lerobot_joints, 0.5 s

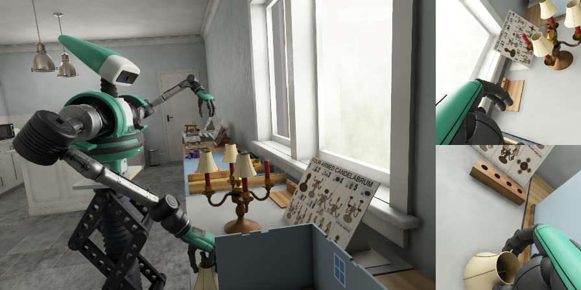R joints 21 91 -66 116 15 -26 77, 353 -390 66, 0 -1 -100, 100 0 0, 46, tips 15 15 124, 24 76 125, 7 75 125, -10 40 61, -21 40 55. L joints 85 95 -57 101 117 -85 -34, 381 422 466, 0 0 -100, -71 71 0, 57, tips 15 -11 125, 24 -83 125, 6 -83 125, -10 -40 66, -21 -39 60. Torso joints 360. Base. Camera 396 -1133 538, 2 99 -16, 100 -3 -8
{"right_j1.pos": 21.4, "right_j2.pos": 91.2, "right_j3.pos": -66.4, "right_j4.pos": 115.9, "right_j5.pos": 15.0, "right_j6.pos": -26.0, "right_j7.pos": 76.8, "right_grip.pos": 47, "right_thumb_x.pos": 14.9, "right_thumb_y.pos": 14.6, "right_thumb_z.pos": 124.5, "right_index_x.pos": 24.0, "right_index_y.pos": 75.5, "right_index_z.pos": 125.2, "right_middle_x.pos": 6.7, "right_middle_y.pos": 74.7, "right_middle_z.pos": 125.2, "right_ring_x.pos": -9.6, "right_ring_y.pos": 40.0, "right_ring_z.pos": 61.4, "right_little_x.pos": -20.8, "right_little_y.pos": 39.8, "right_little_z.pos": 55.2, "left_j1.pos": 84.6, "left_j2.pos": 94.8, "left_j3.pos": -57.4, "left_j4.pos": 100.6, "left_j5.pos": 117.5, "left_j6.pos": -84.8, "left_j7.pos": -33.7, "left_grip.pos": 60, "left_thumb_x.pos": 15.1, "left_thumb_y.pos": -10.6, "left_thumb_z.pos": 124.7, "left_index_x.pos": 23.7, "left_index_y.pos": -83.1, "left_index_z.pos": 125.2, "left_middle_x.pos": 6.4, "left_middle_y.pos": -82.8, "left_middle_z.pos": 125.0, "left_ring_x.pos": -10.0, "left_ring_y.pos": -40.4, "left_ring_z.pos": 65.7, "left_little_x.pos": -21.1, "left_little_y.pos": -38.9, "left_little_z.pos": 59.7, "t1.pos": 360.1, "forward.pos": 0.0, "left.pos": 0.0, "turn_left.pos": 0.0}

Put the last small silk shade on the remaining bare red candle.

{"right_j1.pos": 22.4, "right_j2.pos": 95.9, "right_j3.pos": -64.1, "right_j4.pos": 120.6, "right_j5.pos": 21.9, "right_j6.pos": -27.0, "right_j7.pos": 72.8, "right_grip.pos": 32, "right_thumb_x.pos": 15.0, "right_thumb_y.pos": 21.4, "right_thumb_z.pos": 123.7, "right_index_x.pos": 23.4, "right_index_y.pos": 72.7, "right_index_z.pos": 124.9, "right_middle_x.pos": 6.6, "right_middle_y.pos": 71.4, "right_middle_z.pos": 124.3, "right_ring_x.pos": -9.7, "right_ring_y.pos": 40.5, "right_ring_z.pos": 59.8, "right_little_x.pos": -20.6, "right_little_y.pos": 40.6, "right_little_z.pos": 54.3, "left_j1.pos": 84.6, "left_j2.pos": 94.8, "left_j3.pos": -57.4, "left_j4.pos": 100.6, "left_j5.pos": 117.5, "left_j6.pos": -84.8, "left_j7.pos": -33.7, "left_grip.pos": 60, "left_thumb_x.pos": 15.1, "left_thumb_y.pos": -11.3, "left_thumb_z.pos": 124.6, "left_index_x.pos": 23.7, "left_index_y.pos": -83.3, "left_index_z.pos": 125.2, "left_middle_x.pos": 6.4, "left_middle_y.pos": -82.8, "left_middle_z.pos": 125.0, "left_ring_x.pos": -10.0, "left_ring_y.pos": -40.4, "left_ring_z.pos": 65.6, "left_little_x.pos": -20.7, "left_little_y.pos": -38.9, "left_little_z.pos": 59.9, "t1.pos": 360.1, "forward.pos": 0.0, "left.pos": 0.0, "turn_left.pos": 0.0}
